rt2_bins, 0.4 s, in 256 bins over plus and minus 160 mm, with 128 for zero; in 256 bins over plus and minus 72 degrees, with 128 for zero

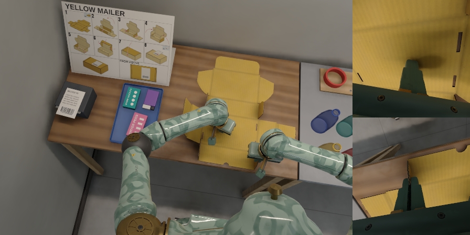R 401 -97 60, 2 0 -100, 2 100 0, 3. L 510 42 16, 7 -23 -97, 39 90 -18, 0. Base. Camera 87 168 1179, 36 5 -93, 15 -99 1

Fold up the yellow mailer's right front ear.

0 165 128 132 128 128 128 248 128 128 127 128 128 128 255 128 128 128
